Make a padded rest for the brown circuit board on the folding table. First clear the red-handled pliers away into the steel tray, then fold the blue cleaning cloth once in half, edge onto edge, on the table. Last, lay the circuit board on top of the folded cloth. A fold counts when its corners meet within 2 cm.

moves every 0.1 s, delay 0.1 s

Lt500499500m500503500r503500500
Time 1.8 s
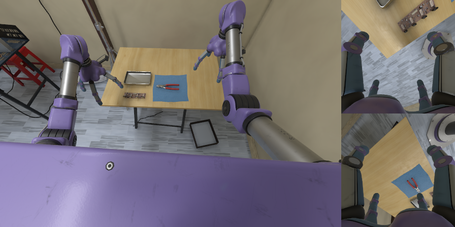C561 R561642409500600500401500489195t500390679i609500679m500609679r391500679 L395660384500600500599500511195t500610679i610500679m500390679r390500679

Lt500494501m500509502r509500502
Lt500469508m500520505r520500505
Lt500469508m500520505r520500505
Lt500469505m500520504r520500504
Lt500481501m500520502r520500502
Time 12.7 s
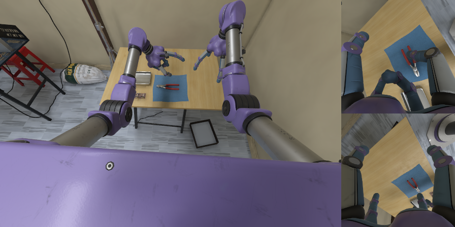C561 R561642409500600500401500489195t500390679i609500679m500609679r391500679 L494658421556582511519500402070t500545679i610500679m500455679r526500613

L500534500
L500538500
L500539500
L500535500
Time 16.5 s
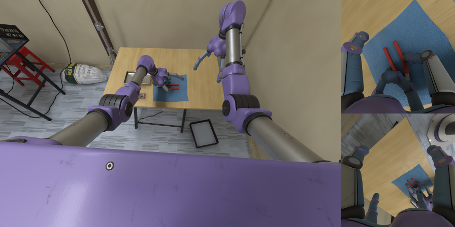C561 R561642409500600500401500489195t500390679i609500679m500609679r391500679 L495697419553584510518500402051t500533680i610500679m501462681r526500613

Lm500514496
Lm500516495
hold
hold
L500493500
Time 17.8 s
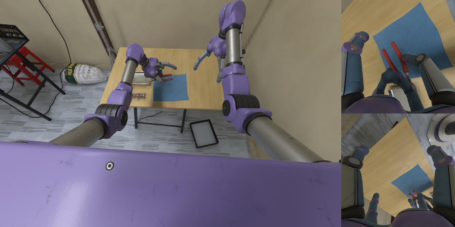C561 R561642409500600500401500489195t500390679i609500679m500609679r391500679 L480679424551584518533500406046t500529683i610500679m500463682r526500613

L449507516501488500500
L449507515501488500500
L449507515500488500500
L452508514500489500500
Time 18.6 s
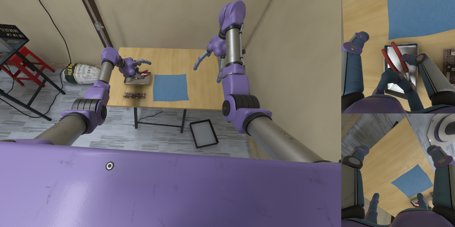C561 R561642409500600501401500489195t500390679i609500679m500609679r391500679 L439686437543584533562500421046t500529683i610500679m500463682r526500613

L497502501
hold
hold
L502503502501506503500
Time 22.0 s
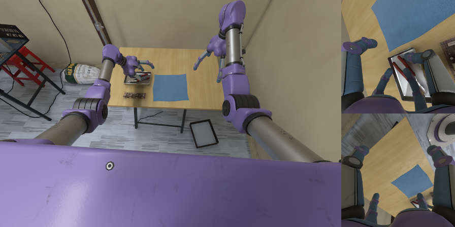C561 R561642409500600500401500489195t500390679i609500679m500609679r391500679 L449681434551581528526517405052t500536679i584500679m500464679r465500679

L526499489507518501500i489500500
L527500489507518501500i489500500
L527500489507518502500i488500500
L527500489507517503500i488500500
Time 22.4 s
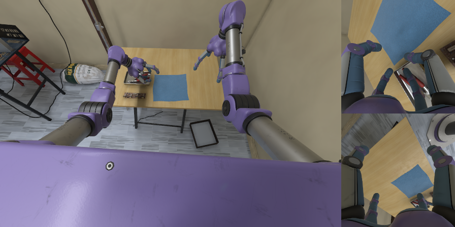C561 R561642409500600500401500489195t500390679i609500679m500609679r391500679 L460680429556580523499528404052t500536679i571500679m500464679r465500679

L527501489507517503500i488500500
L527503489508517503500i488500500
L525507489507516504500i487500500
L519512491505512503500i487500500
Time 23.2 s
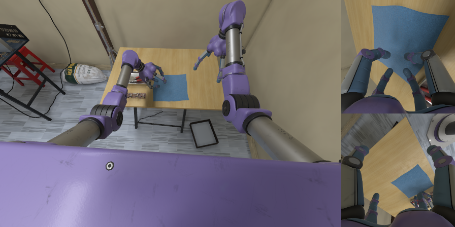C561 R561642409500600500401500489195t500390679i609500679m500609679r391500679 L478686421557581514462541417052t500536679i541500679m500464679r465500679

Lt500501500i497500500r499500500
Rt500506500i494500500m500494500r506500500 Lm500498501r498500501
R500498500t500512500i488500500m500488500r512500500 Lt500501500
R500496500t500511500i489500500m500489500r511500500
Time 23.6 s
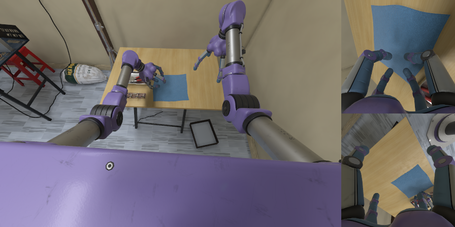C561 R561642409500600500401500489195t500392679i608500679m500608679r392500679 L478686421557581515462542418052t500536679i536500679m500464678r465500678

Rt500508499i489500499m500489499r511500499
Rt500506500i489500500m500489500r511500500
Rt500505500i489500500m500489500r511500500
Rt500506500i488500500m500488500r512500500
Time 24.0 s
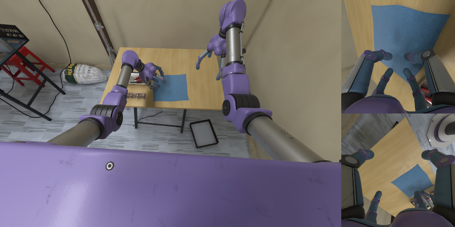C561 R561641409500600501401500489167t500405679i592500679m500592679r408500679 L478686421557581515462542418052t500536679i536500679m500464679r464500679

Rt500507500i489500500m500489500r511500500
Rt500508500i489500500m500489500r511500500
Rt500509500i488500500m500488500r512500500
Rt500509500i488500500m500488500r512500500
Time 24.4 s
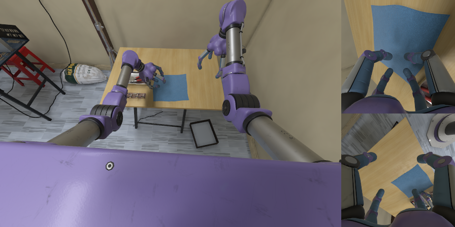C561 R561641409500600500401500489145t500414679i578500679m500578679r422500679 L478686421557581515462542418052t500536679i536500679m500464679r464500679

R501502500500500499500t500509500i488500500m500488500r512500500
R503503500t500509500i488500500m500488500r512500500
R505505500501499498500t500509500i488500500m500488500r512500500
R506506500501499497500t500511500i488500500m500488500r512500500
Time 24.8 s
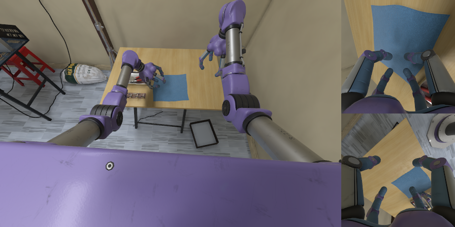C561 R562642409501600500401501489119t500425679i564500679m500564679r436500679 L478686421557581515462542418052t500536679i536500679m500464679r464500679

R506507499501499496500t500512500i488500500m500488500r512500500
R508507499502499496500t500512500i488500500m500488500r512500500
R510509499502499496500t500512500i488500500m500488500r512500500
R512511499502499495500t500512500i487500500m500487500r513500500
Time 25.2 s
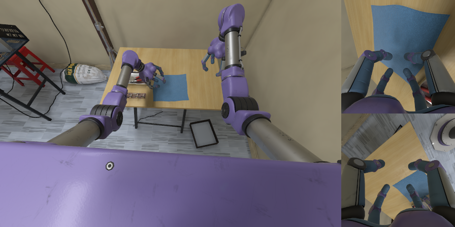C561 R565644409506600502401506488090t500440679i549500679m500549679r451500679 L478686421557581514462542418052t500536679i536500679m500464679r464500679

R512512500502498494500t500512500i494500500m500494500r506500500
R513512499503498493500t500512500i494500500m500494500r506500500
R514513499503498492500t500512500
R515513499503498492500t500504498i491500497m500491497r509500497
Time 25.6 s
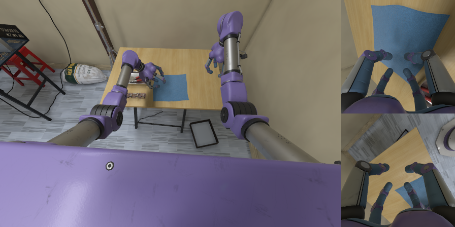C561 R570649409514599506402515486064t500455679i539500679m500539679r461500679 L478686421557581514462542418052t500536679i536500679m500464679r464500679

R516513500503497492500t500513494i478500490m500478490r522500490
R517513499504497491500t500504499i494500498m500494498r506500498
R517514499505497490500t500510498i490500496m500490496r510500496
R517514499505497490500t500497503i513500505m500513505r487500505
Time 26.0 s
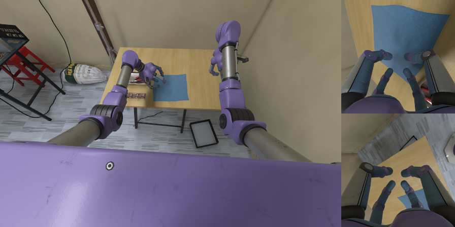C561 R578655409526596511405527483036t500468675i523500673m500523673r477500673 L478686421557581514462542418052t500536679i536500679m500464679r464500679

R518513499505496490500
R518512499505496489500t500495503
R518511499506496489500
R517510499506495489500i501500501m500501501r499500501
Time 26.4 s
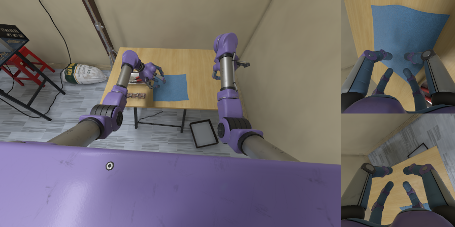C561 R586660408539590520412542480050t500465678i534500678m500534678r466500678 L478686421557581515462542418052t500536679i536500679m500464679r464500679

R517509499506495489500
R515507499507495488500
R514506498507494488500
R512505498508493488500
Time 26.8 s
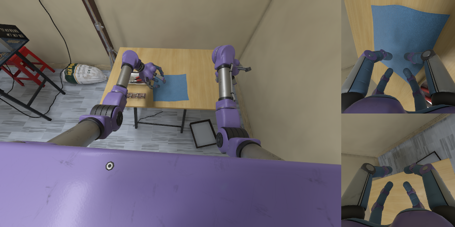C561 R594664408551580530421558479052t500464679i536500679m500536679r464500679 L478686421557581514462542418052t500536679i536500679m500464679r464500679

R511504498508493488500
R509502498508492488500
R508500498508491488500
R505499497508491488500
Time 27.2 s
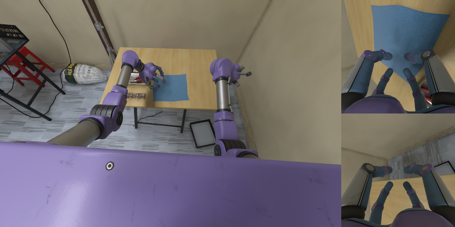C561 R599665408560566545435573478051t500464679i536500679m500536679r464500679 L478686421557581514462542418052t500536679i536500679m500464679r464500679

R502497498508490488500
R499495499508489489500
R497493500508488488500
R493490501507487487500
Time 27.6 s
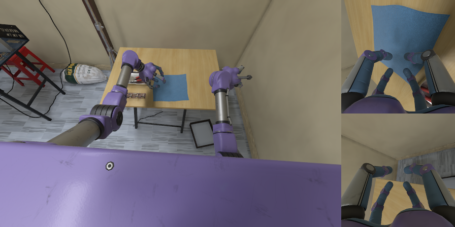C561 R600663408562550560452585479051t500464679i536500679m500536679r464500679 L478686421557581514462542418052t500536679i536500679m500464679r464500679

R490488503506485487500
R487485506506484486500
R485483508505483484500
R482480510505483483500
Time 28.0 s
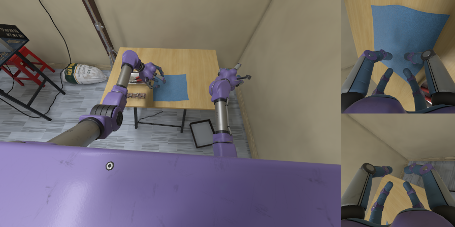C561 R595657410556532577474594479051t500464679i536500679m500536679r464500679 L478686421557581514462542418052t500536679i536500679m500464679r464500679

R480478512505482481500
R477476514505482480500
R475473514505482478500
R474471514506482477500
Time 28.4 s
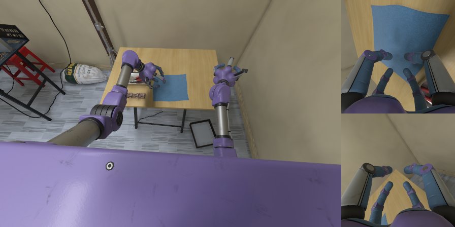C561 R586647416541513590506598482051t500464679i536500679m500536679r464500679 L478686421557581514462542418052t500536679i536500679m500464679r464500679

R474470513507483475500
R473469512508484474500
R471468510509486474500
R470467509510487474500
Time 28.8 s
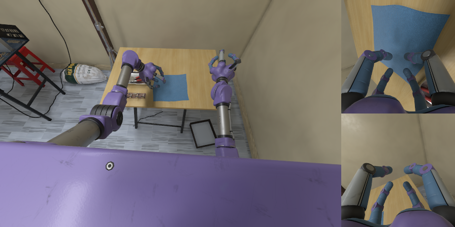C561 R574634421519494598544590497051t500464679i536500679m500536679r464500679 L478686421557581514462542418052t500536679i536500679m500464679r464500679

R468469507511487474500
R467471506512487474500
R466473505512488474500
R463476505512489474500
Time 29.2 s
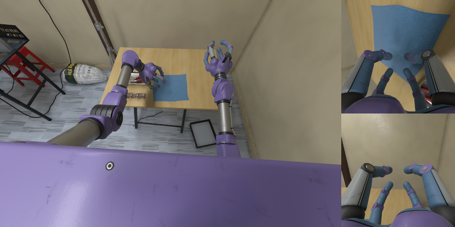C561 R559620424495476597573565520051t500464679i536500679m500536679r464500679 L478686421557581514462542418052t500536679i536500679m500464679r464500679

R461482505511488474500
R459486505510488474500
R458492505509487474500
R458498505507487474500
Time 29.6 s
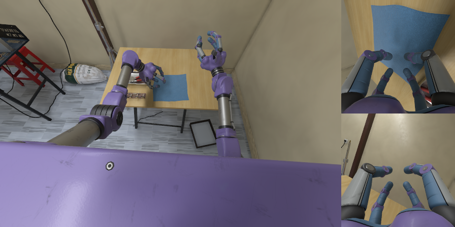C561 R541611426469468590587529540051t500464679i536500679m500536679r464500679 L478686421557581514462542418052t500536679i536500679m500464679r464500679

R460505505505487474500
R461510505504487474500
R464515505502487474500
R468519504501487475500
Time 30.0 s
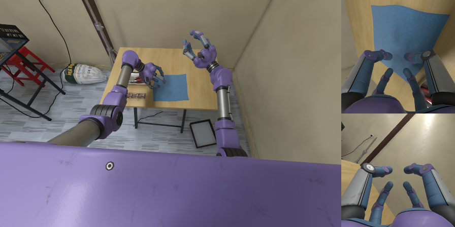C561 R522613427443478579582492557051t500464679i536500679m500535679r464500679 L478686421557581514462542418052t500536679i536500679m500464679r464500679

R472523504500488475500
R477525503498489476500
R482526502497490476500
R487527501497490477500
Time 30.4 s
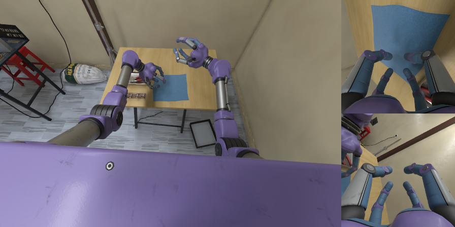C561 R509624428426501567563465570051t500464679i536500679m500535679r464500679 L478686421557581515462542418052t500536679i536500679m500464679r464500679

R492527500496491478500
R497526500495492479500
R500524499495493480500
R503523499496493481500
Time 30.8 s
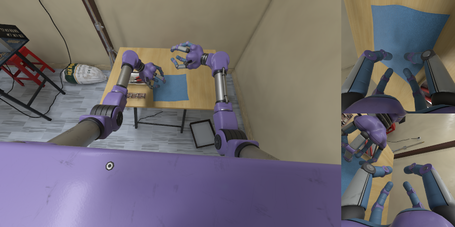C561 R505636428423530557539452579051t500464679i536500679m500535679r464500679 L478686421557581515462542418052t500536679i536500679m500464679r464500679

R505522498496494482500
R508519498495495483500
R509517498495495484500
R510514498496496485500
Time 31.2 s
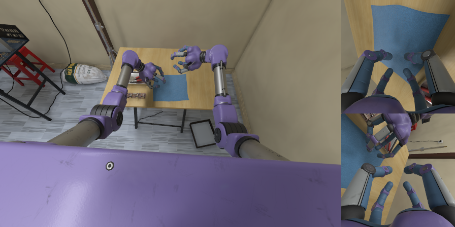C561 R508647426429553547519450584051t500464679i536500679m500535679r464500679 L478686421557581515462542418052t500536679i536500679m500464679r464500679

R511514498495496486500
R511511498496497487500
R512509498496498489500
R510508498497498490500
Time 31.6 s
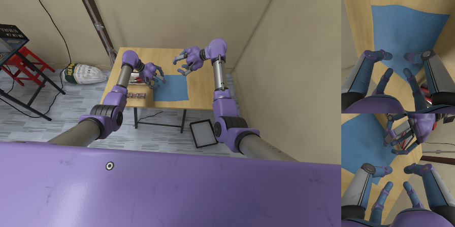C561 R513653425439569540503453588051t500464679i536500679m500535679r464500679 L478686421557581515462542418052t500536679i536500679m500464679r464500679

R510506499497498491500
R508505498497498493500
R508504499498499494500
R506503499499499495500
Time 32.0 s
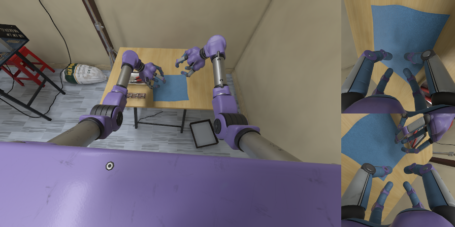C561 R517656424447578534495457590051t500464679i536500679m500535679r464500679 L478686421557581515462542418052t500536679i536500679m500464679r464500679

R504502499499500497500
R502501500499500498500
hold
R500500500500500500500
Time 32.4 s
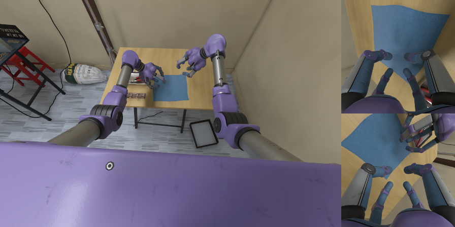C561 R520657424451581533492459591051t500464679i536500679m500535679r464500679 L478686421557581515462542418052t500536679i536500679m500464679r464500679

hold
R500500500
R500502500
R500511500
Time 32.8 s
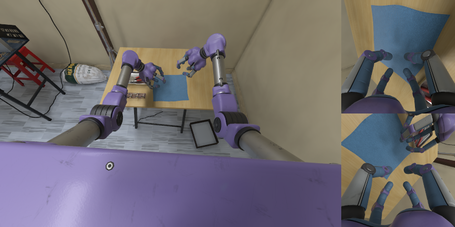C561 R520657424451581533492459591051t500464679i536500679m500535679r464500679 L478686421557581515462542418052t500536679i536500679m500464679r464500679

R500523500
R500535500
R500540500
R500540500
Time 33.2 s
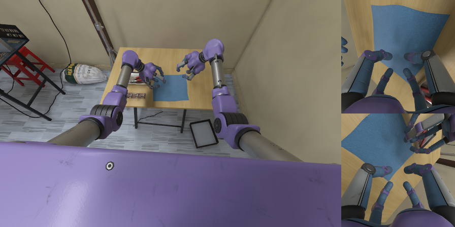C561 R519666424451581533492459591051t500464679i536500679m500536679r464500679 L478686421557581515462542418052t500536679i536500679m500464679r464500679

R500537500
R500530500
R500521500
R500511500
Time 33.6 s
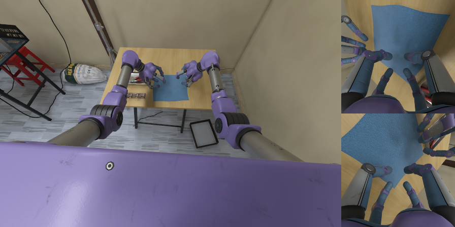C561 R519682424451581533492459591051t500464679i536500679m500535679r464500679 L478686421557581515462542418052t500536679i536500679m500464679r464500679

hold
hold
hold
R500507500 L500505493500507500500
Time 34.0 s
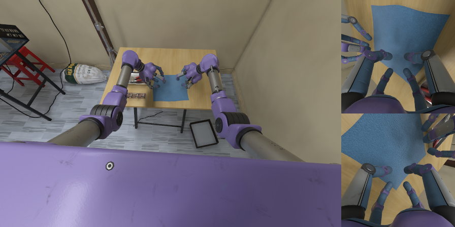C561 R520685424451581533492459591051t500464679i536500679m500535679r464500679 L478686421557581515462542418052t500536679i536500679m500464679r464500679

R500514500 L501510485500513500500
R500518500 L501514483500514500500
R500517500 L501516484499512500500
R500515500 L500517490499507500500
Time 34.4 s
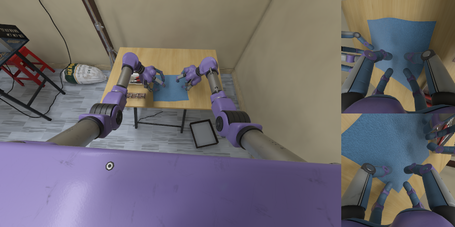C561 R519691424451581533492459591051t500464679i536500679m500535679r464500679 L478690415559581505448542425052t500536679i536500679m500464679r464500679

R500511499 L500515495500503500500
R501506495500501500500 L501509495
R502503490500502500500 L502505492500502500500
R503502482500504500500t500497500 L503504487500504500500
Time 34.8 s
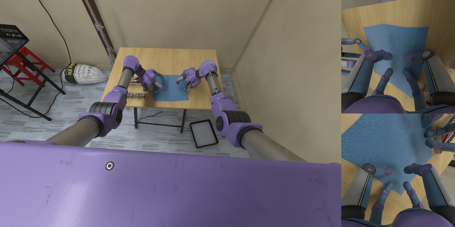C561 R520694423451581533493458591049t500467678i536500679m500535679r465501679 L478695412559581502445542428048t500532677i536500679m500464679r466499678

R504502477500504500500t500497501r499499500 L503503483500504500500t500505502r498502501
R504502475500505500500t500497501 L504503482499504500500t500506503
R504502476500505500500t500497501r498499500 L504503483499505500500
R503502479500504500500t500496501 L503503485499504500500t500507503r498503501
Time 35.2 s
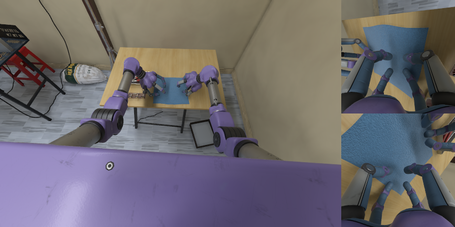C561 R521694414454581537499458591050t500466678i536500679m500535679r465501678 L480695406559581498440542432048t500532678i536500679m500464679r465499678

R503501485r498499501 L502503488499503500500t500507503
R502497491499501500500t500496502 L501499493t500508503r498502501
R501493496499500500500t500496502r499499501 L500495496t500508503
R500489500500495500500t500498501r500499500 L499491500t500507502
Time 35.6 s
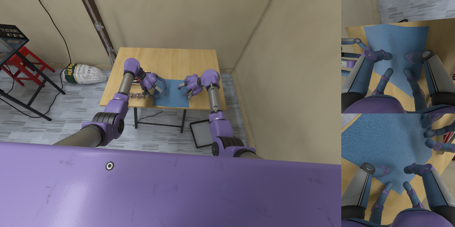C561 R522693409455581538502458591053t500463679i536500679m500535679r463500679 L480694402558581496438542434052t500536679i536500679m500464679r464501679

R501488501500490500500t500502500r501500500 L498489503t500502501r500499500
R502490501500486500500t500503499 L497489506t500497499
R501494500500483500500t500502499 L496491507t500495498
R502495501500482500500 L494493510
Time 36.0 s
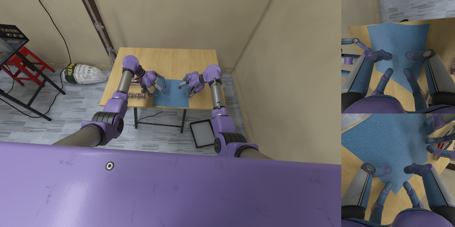C561 R522689409450581531488458590052t500464679i536500679m500535679r464499679 L479690404558581496438541434055t500539680i536500679m500464679r464500679

R503496501499482500500 L493495513
R503496500499482500500 L494497512
R503497500500482500500 L495498510
R505497499500482500500 L495499509
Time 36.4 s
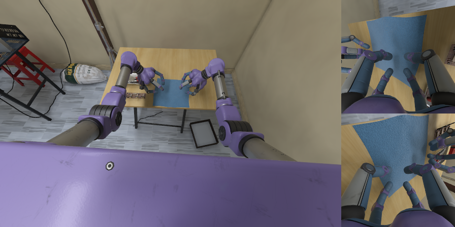C561 R523687408444581516464458584052t500464679i536500679m500535679r464500679 L477688408559581495438541434052t500536679i536500679m500464679r464500679

R504498499500483500500 L495500508
R502499499500489500500 L497499505
hold
hold
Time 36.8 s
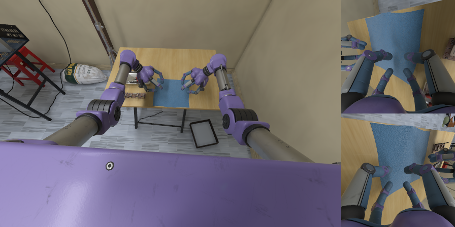C561 R524687407441581505448458575052t500464679i536500679m500535679r464500679 L475687411559581495438541434052t500536679i536500679m500464679r464500679

hold
R500509501 L500510501
R500518502 L500518501
R500519502 L500519501
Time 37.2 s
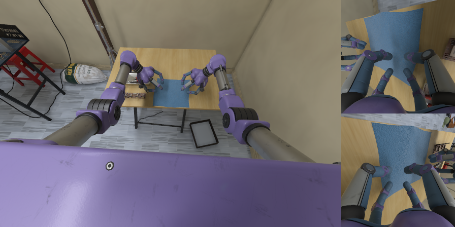C561 R524689408441581505448458575052t500464679i536500679m500535679r464500679 L475690411558581495438541434052t500536679i536500679m500464679r464500679

R501514501500500500500 L500515500
R501508500 L500508500
hold
R500502499
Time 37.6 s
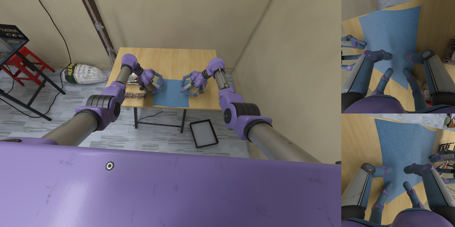C561 R525694408441581504448458575051t500465678i536500679m500535679r465500679 L475694412559581495438541434050t500534678i536500679m500464679r466500679

hold
Rt500504501i495500500m500495500r505500500 L500504499t500498501i495500500m500505500r504500500
R501503500 L499505499
R503505500t500504500i495500500m500495500r505500500 L497505499t500498501i495500500m500506500r504501500
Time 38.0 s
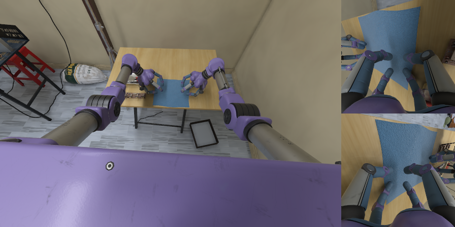C561 R525694408441581504448458575046t500468679i533500679m500533679r467500679 L475695412558581496438541434045t500531678i534500679m500466679r468499678

R503504500t500505500i495500500m500495500r505500500 L497505499t500498502i495500500m500506500r504501501
R503504499i495500500m500495500r505499500 L497504500t500498502i495500500m500506500r503501501
R502504500t500503501i495500500m500495500r505499500 L497504499t500498502i494500500m500506500r503501501
R502504500t500503501i494500500m500494500r505499500 L498505499t500497501i494500500m500506500r504501501
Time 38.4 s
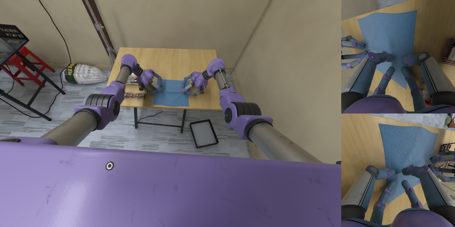C561 R526695408441581504448458575032t500475678i528500679m500528679r474501678 L474695412558581496438541434032t500525678i528500679m500473679r474499679

R502504499t500502502i494500500m500494500r504499501 L498505499t500497501i494500500m500506500r504501501
R502504499t500502502i494500500m500494500r504499501 L498504499t500497501i494500499m500506499r504501500
R501504499t500503501i494500499m500494499r504499500 L498504499t500498501i494500499m500506499r504502500
R501504500t500503501i494500500m500494500r505499500 L498504500t500497501i494500499m500506499r504502500
